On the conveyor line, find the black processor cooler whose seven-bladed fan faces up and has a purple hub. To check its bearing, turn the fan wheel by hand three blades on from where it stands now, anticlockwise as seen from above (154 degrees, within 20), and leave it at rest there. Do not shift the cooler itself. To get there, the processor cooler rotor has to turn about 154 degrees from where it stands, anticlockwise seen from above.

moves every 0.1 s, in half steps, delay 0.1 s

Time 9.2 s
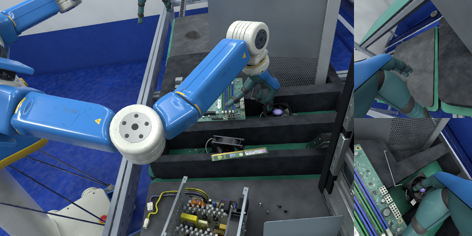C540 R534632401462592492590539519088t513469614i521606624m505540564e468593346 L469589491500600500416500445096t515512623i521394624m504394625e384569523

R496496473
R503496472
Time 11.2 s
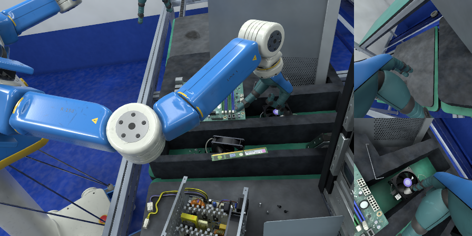C540 R540626393462592492590539519088t513469614i521606624m505540564e469588345 L469589491500600500416500445096t515512623i521394624m504394625e384569523

R448390490
R427394487
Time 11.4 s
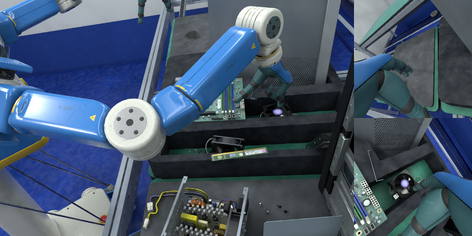C540 R537616392462592492590539519088t513469614i521606624m505540564e469585342 L469589491500600500416500445096t515512623i521394624m504394625e384569523

R415410484e482464443
R411432482e474456433
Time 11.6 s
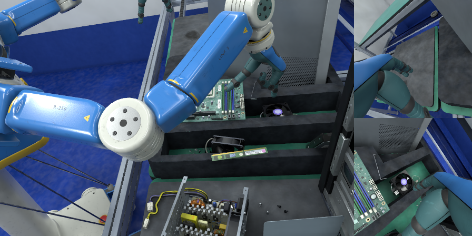C540 R530607391462592492590538519088t513469614i521606624m505540564e467582337 L469589491500600500416500445096t515512623i521394624m504394625e384569523

R426456485e475454441
R455478493
